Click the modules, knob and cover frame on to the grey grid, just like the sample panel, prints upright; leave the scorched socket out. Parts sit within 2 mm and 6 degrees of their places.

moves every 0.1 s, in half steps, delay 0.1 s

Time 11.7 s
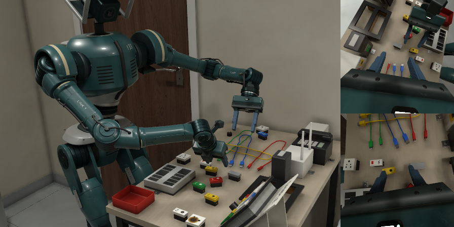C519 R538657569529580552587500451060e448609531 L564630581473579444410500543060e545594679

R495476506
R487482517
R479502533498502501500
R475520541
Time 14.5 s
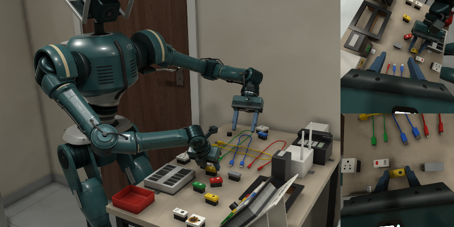C519 R534665577530580552587500450044e444614532 L564630581473579444410500543060e545594679

hold
hold
hold
R500484500
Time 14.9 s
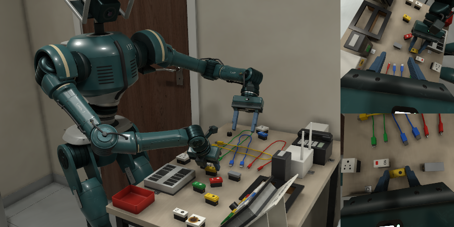C519 R534665577530580552587500450044e444614532 L564630581473579444410500543060e545594679

R498466501e497498492
R493444500
R477434499500502500500
R449444498500504500500
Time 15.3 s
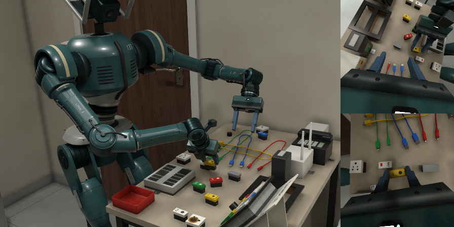C519 R532655577530581551586500449044e443613529 L564630581473579444410500543060e545594679

R418468500500504500500
R394490501501504502500
R387498501501506502500
R384502501501506502500
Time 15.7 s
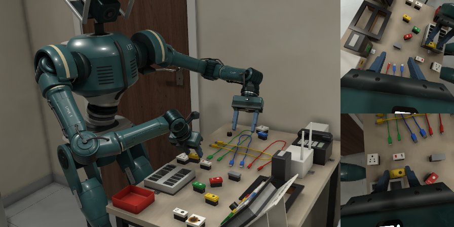C519 R513651576532581550584500446044e426616519 L564630581473579444410500543060e545594679

R391504501501506502500
R414508501e419514488
R441512501501502502500e442510495
R468512501
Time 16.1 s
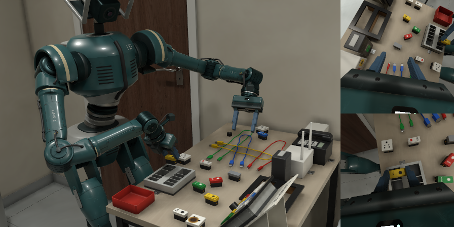C519 R495652577534581549582500443044e410619516 L564630581473579444410500543060e545593679

R490512500
hold
hold
hold
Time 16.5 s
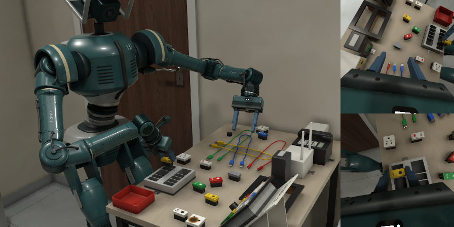C519 R493653577533581549582500443044e408619516 L564630581473579444410500543060e545593679

hold
hold
hold
hold
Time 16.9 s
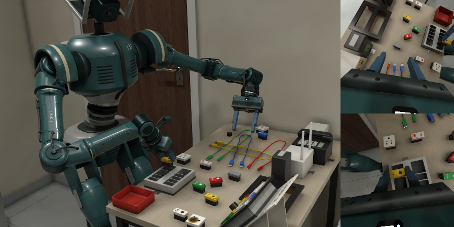C519 R493653577533581549582500443044e408619516 L564630581473579444410500543060e545593679

R498502501
R498506501
R497512502
R500516503
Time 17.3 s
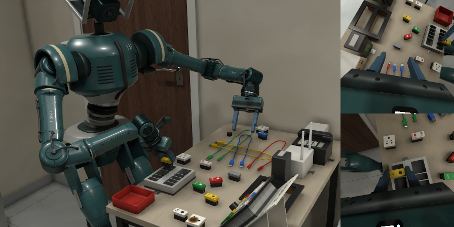C519 R493655577533581549582501443044e408619516 L564630581473579444410500543060e545593679

R500518503
R500520500
R500522500
R500520500
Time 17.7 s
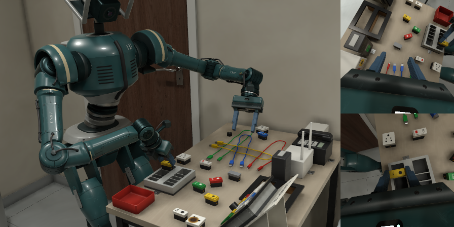C519 R493658577534580549582500443044e407620517 L564630581473579444410500543060e545593679

R500516500
hold
hold
hold
